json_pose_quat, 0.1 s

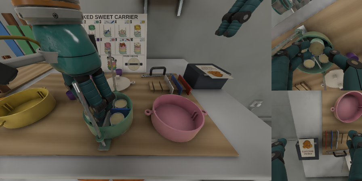R 404 -249 224, 0 0 -100, 0 100 0, 126, tips 0 -75 146, 12 74 147, -12 74 147. L 331 93 83, 0 0 -100, 53 85 0, 24, tips 0 23 145, 12 -21 147, -12 -17 146. Base. Head 0 37. Camera 195 0 232, 80 0 -60, 0 -100 0
{"right": {"position": [0.404, -0.249, 0.224], "rotation": [0.001, 0.000, 1.000, -0.001], "gripper": 0.126, "thumb": [0.000, -0.075, 0.146], "index": [0.012, 0.074, 0.147], "middle": [-0.012, 0.074, 0.147]}, "left": {"position": [0.331, 0.093, 0.083], "rotation": [0.000, 0.274, 0.962, -0.001], "gripper": 0.024, "thumb": [0.000, 0.023, 0.145], "index": [0.012, -0.021, 0.147], "middle": [-0.012, -0.017, 0.146]}, "base": [0.000, 0.000, 0.000], "head": [-0.001, 0.649]}

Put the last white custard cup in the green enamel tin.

{"left": {"position": [0.331, 0.093, 0.075], "rotation": [0.001, 0.274, 0.962, -0.001], "gripper": 0.010, "thumb": [0.000, 0.007, 0.140], "index": [0.012, -0.006, 0.142], "middle": [-0.012, -0.007, 0.143]}}
